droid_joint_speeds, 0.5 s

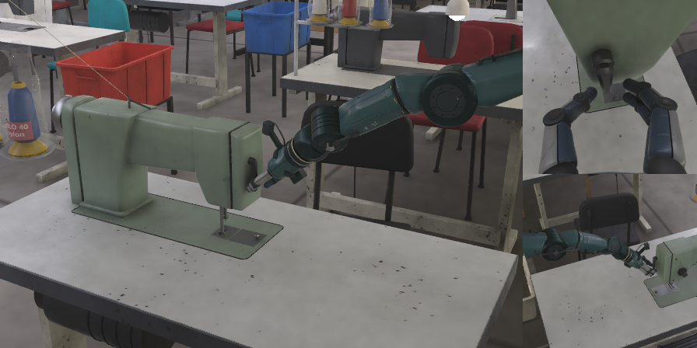R joints -63 60 103 18 138 -16 -42, 723 118 143, 73 -14 -67, -17 -99 3, 30, tips 0 -22 122, 10 22 123, -10 22 123. Torso joints 814. Camera 90 1220 685, 46 -80 -38, -87 -49 -1

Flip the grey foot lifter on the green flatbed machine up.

[0.07, -0.15, 0.12, -0.19, -0.77, -0.35, 0.33, 0.72, 0.000, 0.000, 0.000, 0.000, 0.000, 0.000, 0.000, 0.000, 0.000, -0.002]
